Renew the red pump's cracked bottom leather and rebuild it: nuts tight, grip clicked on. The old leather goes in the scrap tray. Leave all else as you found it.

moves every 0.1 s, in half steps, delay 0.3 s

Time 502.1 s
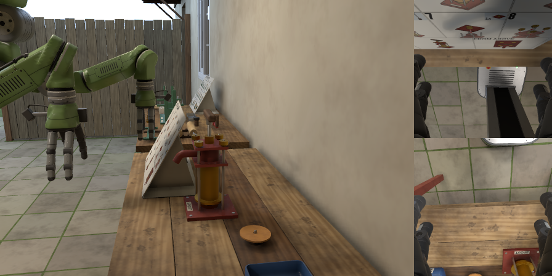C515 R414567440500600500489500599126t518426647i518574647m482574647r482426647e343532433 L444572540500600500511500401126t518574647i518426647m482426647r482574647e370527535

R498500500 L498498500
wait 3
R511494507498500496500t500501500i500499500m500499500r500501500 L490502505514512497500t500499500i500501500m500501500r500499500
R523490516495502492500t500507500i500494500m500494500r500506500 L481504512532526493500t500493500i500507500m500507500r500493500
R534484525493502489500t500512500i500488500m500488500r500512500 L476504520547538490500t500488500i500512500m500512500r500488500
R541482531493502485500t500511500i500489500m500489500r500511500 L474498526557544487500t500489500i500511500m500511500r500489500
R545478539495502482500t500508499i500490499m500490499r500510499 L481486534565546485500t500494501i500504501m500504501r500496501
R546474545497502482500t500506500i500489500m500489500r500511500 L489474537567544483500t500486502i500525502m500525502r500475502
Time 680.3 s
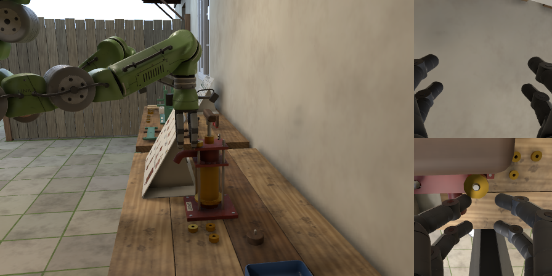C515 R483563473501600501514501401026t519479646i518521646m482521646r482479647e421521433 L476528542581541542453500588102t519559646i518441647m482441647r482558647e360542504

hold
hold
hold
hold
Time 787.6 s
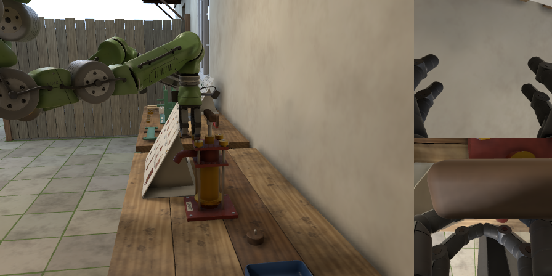C515 R485563495500600500514500401018t517483645i518517645m482505641r482495640e428519445 L476528543581541542453500588102t519559646i518441647m482441647r482558647e360541504

R498496498502504500500
hold
R496496498500502498500
Rt503536478i499452465m500465473r500534474
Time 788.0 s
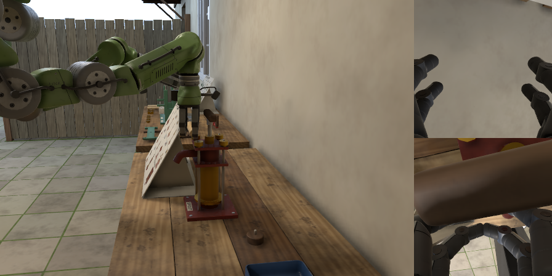C515 R485563495499600500497500400017t516483645i518517645m482505641r482495640e428519446 L476528543581541542453500588102t519559646i518441647m482441647r482558647e360541504

Ri499452465
R498496498i498452465
Ri498452465
Rt501519491i499472487m500480489r500519489
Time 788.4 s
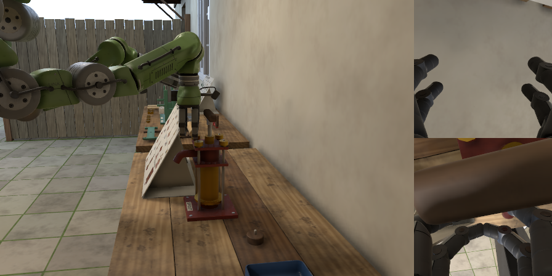C515 R484563495500600500496500400017t517483645i518517645m482505641r482495640e428520446 L477528543581541542453500588102t519559646i518441647m482441647r482558647e360541504

R498494496500500500500t499500500i500499500m500499500r500501500
R498494496500498500500t500499500i500501500m500501500r500499500
R498498498500496500500t500499500
R498500496500488500500t500499499i500501499m500501499r500499499
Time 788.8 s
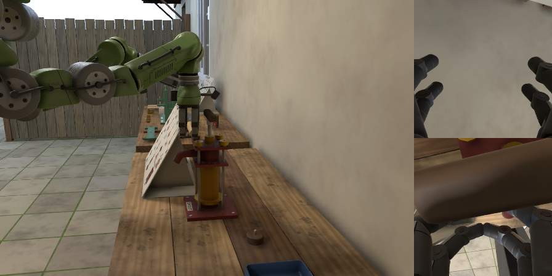C515 R484563495500600500497500400019t517482646i518518646m482505642r482494641e428519446 L476528543581541542453500588102t519559646i518441647m482441647r482558647e360541504

R497500494500474500500t500498500i500502500m500501500r500499500
R499500492500464500500t501495500i500505500m500510502r500490502
R499500490500460500500t501495501m500513504r500487504
R499498490500458500500t501497501i500503501m500513504r500487504
